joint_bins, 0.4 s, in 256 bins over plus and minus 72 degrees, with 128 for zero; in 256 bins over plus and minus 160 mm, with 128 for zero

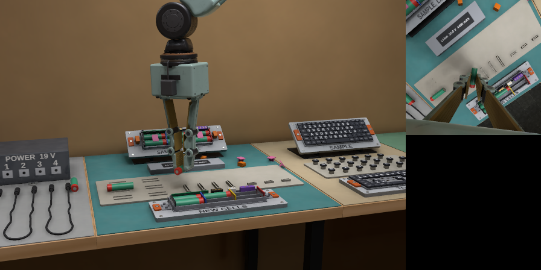R joints 26 43 87 1 52 108, 802 -372 78, -3 3 -100, -71 71 4, 16. Torso joints 15. Base. Camera 1064 738 421, -26 -93 -24, -96 27 0

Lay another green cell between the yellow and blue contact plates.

123 127 129 122 133 74 14 128 128 128 128
